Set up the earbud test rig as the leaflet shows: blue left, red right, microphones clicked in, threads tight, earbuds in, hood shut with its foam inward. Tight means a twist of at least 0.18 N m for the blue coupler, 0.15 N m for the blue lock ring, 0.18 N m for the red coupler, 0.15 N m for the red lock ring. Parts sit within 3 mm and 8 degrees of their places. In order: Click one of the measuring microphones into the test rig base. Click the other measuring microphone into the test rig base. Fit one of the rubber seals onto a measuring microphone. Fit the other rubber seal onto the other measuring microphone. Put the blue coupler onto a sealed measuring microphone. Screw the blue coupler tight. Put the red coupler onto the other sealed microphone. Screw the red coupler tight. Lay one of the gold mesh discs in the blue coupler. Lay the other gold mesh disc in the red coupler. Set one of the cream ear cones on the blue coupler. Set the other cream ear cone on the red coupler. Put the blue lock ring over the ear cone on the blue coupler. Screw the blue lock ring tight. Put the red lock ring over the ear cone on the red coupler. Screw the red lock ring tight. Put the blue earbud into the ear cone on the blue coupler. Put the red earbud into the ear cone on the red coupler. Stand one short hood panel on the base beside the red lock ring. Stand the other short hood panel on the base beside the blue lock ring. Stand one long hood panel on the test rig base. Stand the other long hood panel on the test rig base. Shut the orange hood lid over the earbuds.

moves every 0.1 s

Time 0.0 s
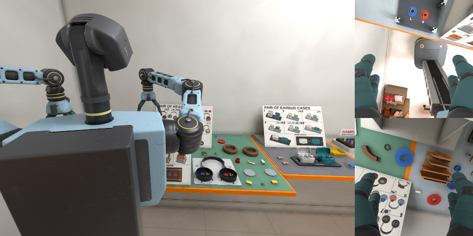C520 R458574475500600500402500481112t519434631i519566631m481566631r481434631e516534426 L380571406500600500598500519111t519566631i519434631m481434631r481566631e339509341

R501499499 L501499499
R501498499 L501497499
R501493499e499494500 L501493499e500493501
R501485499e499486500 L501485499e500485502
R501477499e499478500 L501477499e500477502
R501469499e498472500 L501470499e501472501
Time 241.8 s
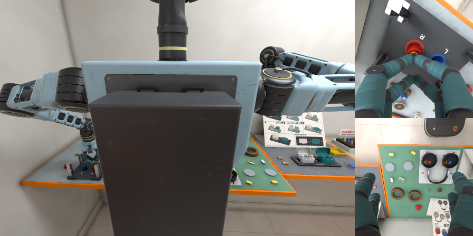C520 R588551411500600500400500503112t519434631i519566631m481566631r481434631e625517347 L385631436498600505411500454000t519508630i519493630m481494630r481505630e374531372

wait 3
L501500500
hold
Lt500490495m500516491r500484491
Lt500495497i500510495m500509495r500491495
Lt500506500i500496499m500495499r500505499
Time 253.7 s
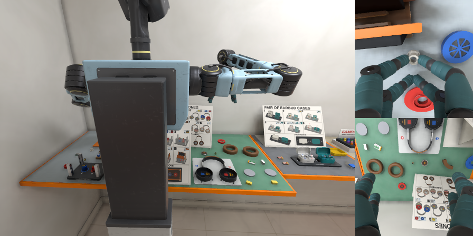C520 R560551463500600500400500502112t519434631i519566631m481566631r481434631e596517399 L417637509500600501401499516010t519513630i519486630m481494631r481505631e376546454

L503445487
L506449478
L507467476
L506486479
L503499487
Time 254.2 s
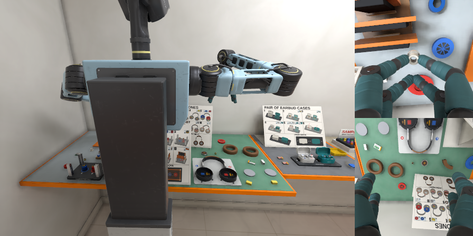C520 R560551463500600500400500502112t519434631i519566631m481566631r481434631e596517399 L416620502500600501401499516010t519513630i519486630m481494631r481505631e366538450

hold
hold
hold
hold
hold
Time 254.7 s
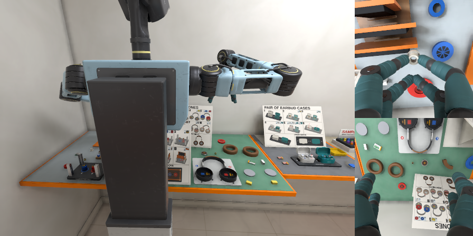C520 R560551463500600500400500502112t519434631i519566631m481566631r481434631e596517399 L416621501500600500401500516010t519513630i519486630m481494631r481505631e366539449

B499501504
B498503515
B495507532
B493511548
B491513561
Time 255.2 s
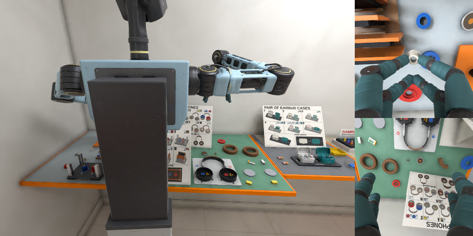C520 R552552469500600500400500494112t519434631i519566631m481566631r481434631e592517408 L404621495499600500400499508010t519513630i519486630m481494631r481505631e358539439

B490515569
B489515572
B489515570
B490513563
B492511552
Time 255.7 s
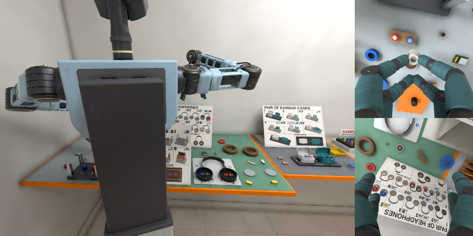C520 R520551480500600500405500470112t519434631i519566631m481566631r481434631e575517431 L371621470500600500401500483010t519513630i519486630m481494631r481505631e340539405

B494508537
B497505521
L502499500
hold
hold
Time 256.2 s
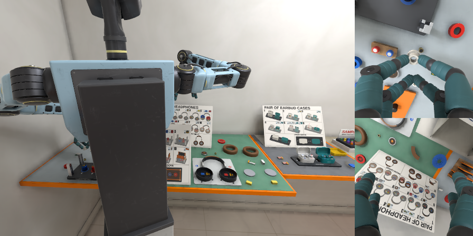C520 R510551482500600500407500463112t519434631i519566631m481566631r481434631e569517437 L363621461500600500403500476010t519513630i519486630m481494631r481505631e337539394

hold
hold
hold
hold
hold
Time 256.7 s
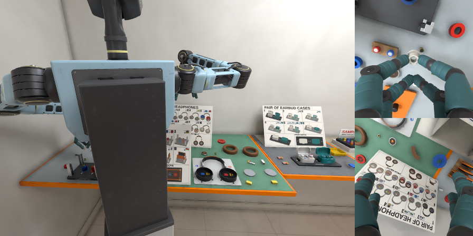C520 R510551482500600500407500463112t519434631i519566631m481566631r481434631e569517437 L363621461499600500403500476010t519513630i519486630m481494631r481505631e337539395

hold
hold
hold
L502492494500502500500
L504486488500506500500
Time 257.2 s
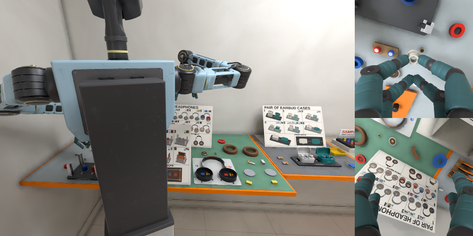C520 R511551482500600500407500463112t519434631i519566631m481566631r481434631e569517437 L363620461499600500403500477010t519513630i519486630m481494631r481505631e337538394

L511486475500519500500
L517491462500532500500
L523497451500545500500
L525502446499549499500
L523513450499544499500
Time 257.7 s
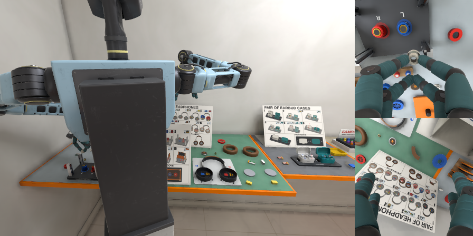C520 R511551482500600500407500463112t519434631i519566631m481566631r481434631e569517437 L371617446499600501403499525010t519513630i519486630m481494631r481505631e332536386

L518523459499533499500
L512530473499520499500
L507530485
L503521493
L501511497500501500500
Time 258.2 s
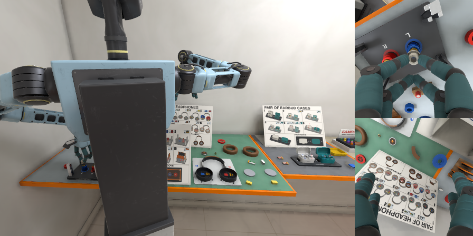C520 R511551482500600500407500463112t519434631i519566631m481566631r481434631e569517437 L375627437500600500411500546010t519513630i519486630m481494631r481505631e332539382

hold
hold
L500500499
hold
L500502500
L500504500
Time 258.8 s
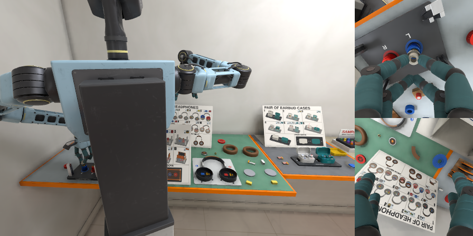C520 R511551482500600500407500463112t519434631i519566631m481566631r481434631e569517437 L375628437500600500411500547010t519513630i519486630m481494631r481505631e333539382

L499506500
L499507499e501500504
L500507499
L500507499
L500506499
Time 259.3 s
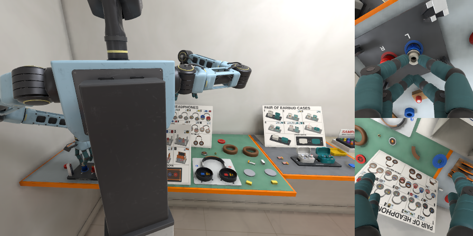C520 R511551482500600500407500463112t519434631i519566631m481566631r481434631e569517437 L375631437500600500412500547010t519513630i519486630m481494631r481505631e333540384

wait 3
L500500499
hold
Lt500493497i500514494m500515493r500485492
Lt500498499i500505498m500505498r500495498
Lt500501500i500499500m500499500r500501500
Lt500503500i500497500m500497500r500503500
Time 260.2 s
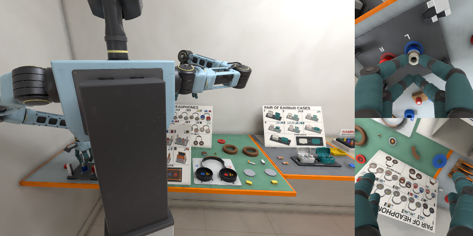C520 R511551482500600500407500463112t519434631i519566631m481566631r481434631e569517437 L375632437500600500411500546013t519514630i519485630m481493631r481506632e333540384

Lt500505500i500495500m500495500r500505500
Lt500511500i500489500m500486499r500515499
Lt500508501i500492501m500487500r500514500
Lt500503501i500497501
hold
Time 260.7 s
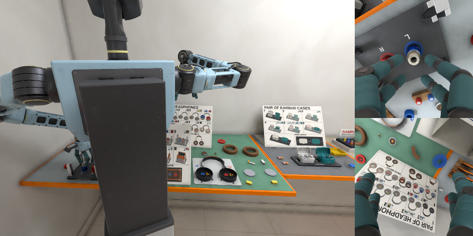C520 R511551482500600500407500463112t519434631i519566631m481566631r481434631e569517437 L375632437500600500411500547030t519523631i519477631m481479631r481520631e333540384

hold
L500498499i500501500
L500489499
L499477500
L497461505
L495452511500503500500
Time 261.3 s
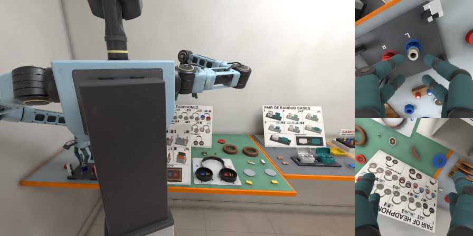C520 R511551482500600500407500463112t519434631i519566631m481566631r481434631e569517437 L374626438500600500411500546028t519522631i519478631m481478631r481522631e332538383

L493458517500516500500
L492473520500532500500
L490489523500546500500
L489499525500553500500e505496519
L487505529500557501500e507497523
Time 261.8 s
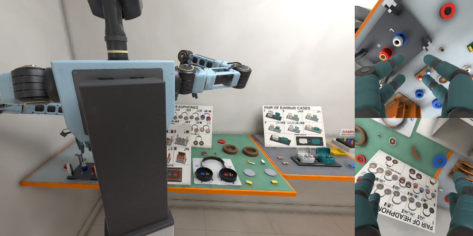C520 R511551482500600500407500463112t519434631i519566631m481566631r481434631e569517437 L371616446500600500437500578028t519522631i519478631m481478631r481522631e332534385

L486508532501558501500e509498526
L485510535501559500500
L485511536501559500500
L485511537501560500500
L484511537501560500500
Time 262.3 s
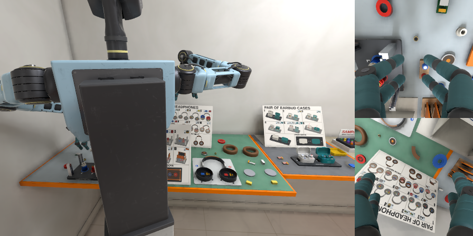C520 R511551482500600500407500463112t519434631i519566631m481566631r481434631e569517437 L365620459501600499512500599028t519522631i519478631m481478631r481522631e336534396

L484512537501560500500
L484512537501559500500
L485512537501559500500
L485512536502558501500
L487513532502555501500
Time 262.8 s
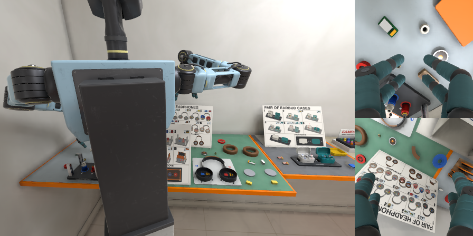C520 R511551482500600500407500463112t519434631i519566631m481566631r481434631e569517437 L359625474501600499580500560028t519522631i519478631m481478631r481522631e344537407

L488515527502548500500
L491520518501534500500
L495524511
L497520504
L499512501501502501500
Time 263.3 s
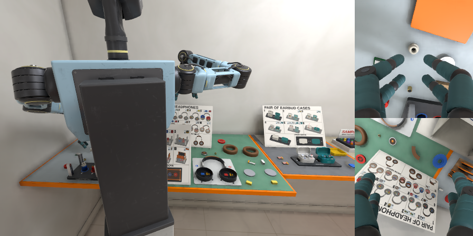C520 R511551482500600500407500463112t519434631i519566631m481566631r481434631e569517437 L356633482501600499598499519028t519522631i519478631m481478631r481522631e353543414

hold
hold
hold
hold
L499507498
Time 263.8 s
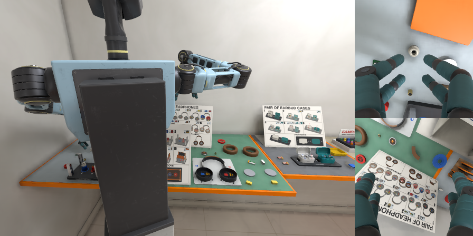C520 R511551482500600500407500463112t519434631i519566631m481566631r481434631e569517437 L356634483500600500598500519028t519522631i519478631m481478631r481522631e354543414

L499515498
L500521498
L500522498
L500516498
hold
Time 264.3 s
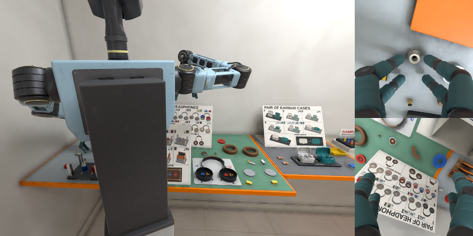C520 R511551482500600500407500463112t519434631i519566631m481566631r481434631e569517437 L356641482500600500598500519028t519522631i519478631m481478631r481522631e358547416

hold
hold
hold
Lt500495500i500506500m500505500r500494500
hold
Lt500494500m500505500r500494500
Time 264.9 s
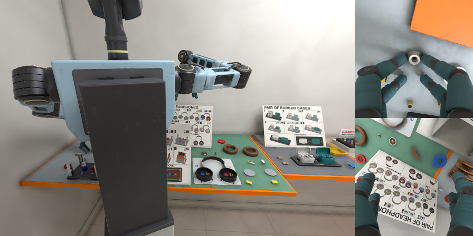C520 R511551482500600500407500463112t519434631i519566631m481566631r481434631e569517437 L356642482500600500598500519019t519518631i519482631m481482631r481517631e359548416

Lt500494500i500506500m500505500r500494500
Lt500495500i500506500m500505500r500494500
Lt500494500i500506500m500505500r500494500
Lt500499500i500501500m500505500r500494500
Lt500500499i500500499m500505500r500494500
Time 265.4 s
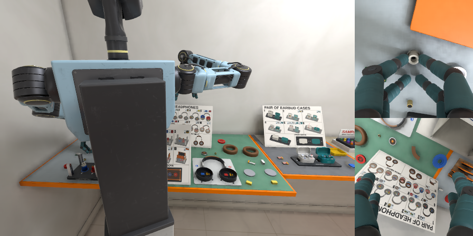C520 R511551482500600500407500463112t519434631i519566631m481566631r481434631e569517437 L356641482500600500598500519013t519514632i519485632m481488631r481509631e359548416

Lm500505500r500494500
Lm500505500
Lm500505500
Lt500495498i500508497m500506497r500493496
Lt500490496i500516494m500513493r500486492
Lt500487494i500521490m500518489r500480488
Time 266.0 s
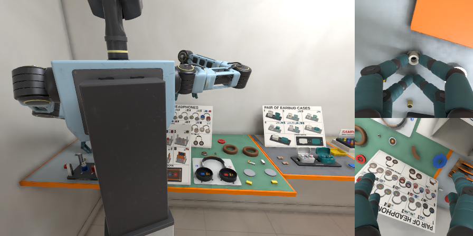C520 R511551482500600500407500463112t519434631i519566631m481566631r481434631e569517437 L356642482500600500598500519011t519513630i519486631m481493631r481505631e359548416

Lt500488495i500520491
hold
Lr500482490
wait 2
L500498498
L500495498
L500487498
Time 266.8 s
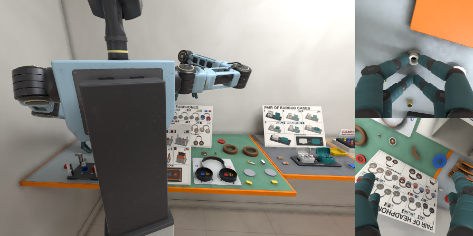C520 R511551482500600500407500463112t519434631i519566631m481566631r481434631e569517437 L356641482500600500598500519010t519513630i519487631m481493630r481504631e358548416

L500478498
L502462494
L506449487500501500500
L514448470500510500500
L523457452499519500500
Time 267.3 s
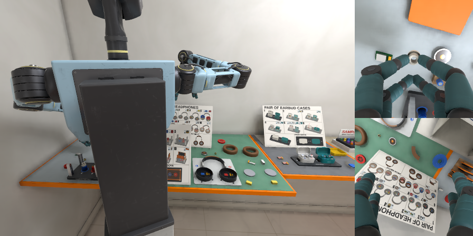C520 R511552482500600500407500463112t519434631i519566631m481566631r481434631e569517437 L358625478499600501599501514010t519513630i519487631m481493630r481504631e347539410

L531471436499527500500e462474460
L536482428499530500500
L538489423498531500500
L539492422498531500500
L539494423498531500500
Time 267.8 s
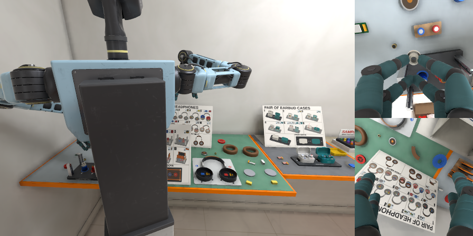C520 R511551482500600500407500463112t519434631i519566631m481566631r481434631e569517437 L372619451498600501597502475010t519513630i519487631m481493630r481504631e335531394

L538496426499531500500
L533507436499526500500
L527519448499520500500
L517528466498513500500e502511500
L510529481e503511504
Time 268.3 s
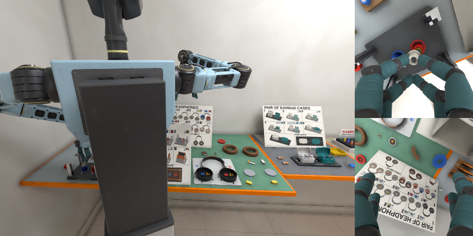C520 R511551482500600500407500463112t519434631i519566631m481566631r481434631e569517437 L383624429497600501585503447010t519513630i519487631m481493630r481504631e332533386

L504521491e504508506
L502512496e502505503
Le500501501
hold
hold
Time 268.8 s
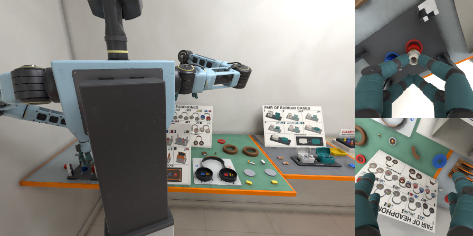C520 R511551482500600500407500463112t519434631i519566631m481566631r481434631e569517437 L384628428498600500584502446010t519513630i519487631m481493630r481504631e333535388

hold
L499503499501500499500
L499505499
L499507499501499499500
L499507499
L500507499
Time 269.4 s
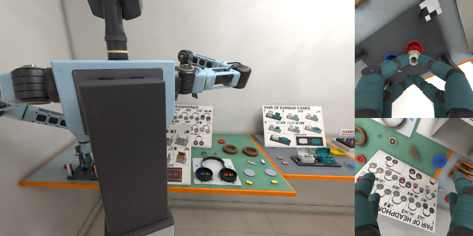C520 R511551482500600500407500463112t519434631i519566631m481566631r481434631e569517437 L384630428499600501584502446010t519513630i519487631m481493630r481504631e333536387

L500507499
L500505499
L500503499
hold
hold
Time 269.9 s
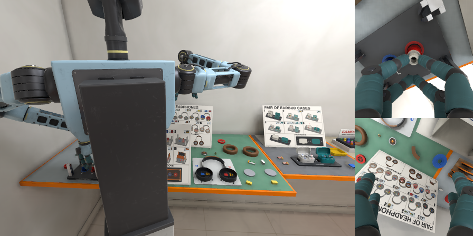C520 R511551482500600500407500463112t519434631i519566631m481566631r481434631e569517437 L384632428499600501584502447010t519513630i519487631m481493630r481504631e333536388

hold
Lt500494498i500510496m500509496r500491495
Lt500501500i500499500m500501500r500501500
Lt500502500i500498500m500498500r500502500
Lt500504500i500496500m500496500r500504500
Lt500508500i500492500m500488500r500513500
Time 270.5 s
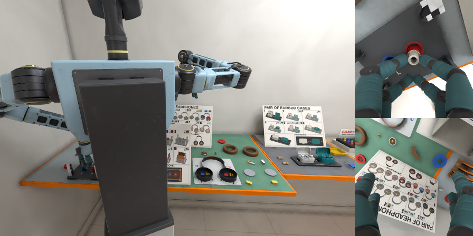C520 R511551482500600500407500463112t519434631i519566631m481566631r481434631e569517437 L384632428499600501584502447015t519515630i519484631m481491631r481507631e333537388

Lt500509500i500492500m500488500r500514500
Lt500503500i500497500
Lt500500501
hold
hold
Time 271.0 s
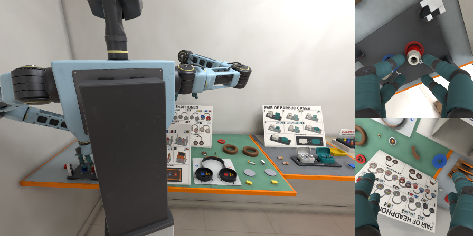C520 R511551482500600500407500463112t519434631i519566631m481566631r481434631e569517437 L384632428499600501584502447026t519521631i519479631m481479631r481520631e333537388

L500494499
L500484499
L501472504500499500500
L504462512500496500500
L506463518500485500500
